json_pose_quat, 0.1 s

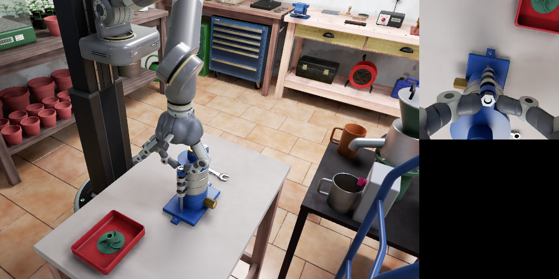R 583 -418 184, 0 0 -100, -100 -4 0, 17, tips 0 -21 158, 30 120 161, 0 19 160, -30 124 157. Camera 890 -948 713, -32 75 -58, 90 42 5
{"arm": {"position": [0.583, -0.418, 0.184], "rotation": [0.001, 0.721, -0.693, 0.000], "gripper": 0.017, "thumb": [0.000, -0.021, 0.158], "index": [0.030, 0.120, 0.161], "middle": [0.000, 0.019, 0.160], "ring": [-0.030, 0.124, 0.157]}}

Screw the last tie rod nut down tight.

{"arm": {"position": [0.584, -0.419, 0.184], "rotation": [0.001, 0.863, -0.505, 0.000], "index": [0.030, 0.124, 0.157], "ring": [-0.030, 0.125, 0.157]}}
